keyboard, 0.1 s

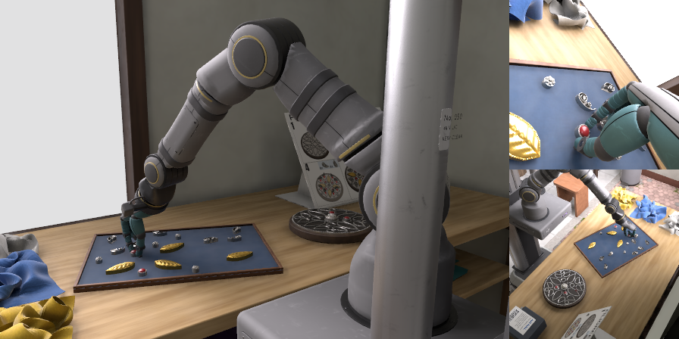R -248 352 865, -2 100 1, -70 -2 72, 8, tips 13 23 105, 13 51 105, 6 36 62. Base. Camera 373, 0 21 98, 100 0 0

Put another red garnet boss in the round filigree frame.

> x4 thumb 0 -2 0
